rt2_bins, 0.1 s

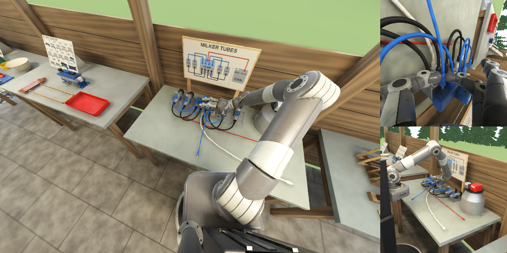R 661 35 125, 25 71 -65, 22 62 76, 5, tips 0 -16 156, 30 94 177, 0 12 159, -30 94 177. Base. Head 2 56. Camera 11 159 863, 56 2 -83, 3 -100 0

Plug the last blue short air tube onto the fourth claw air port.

0 128 128 128 128 128 128 255 128 128 128 128 128 128 128 128 128 128 128 128 128 128 128 128 128
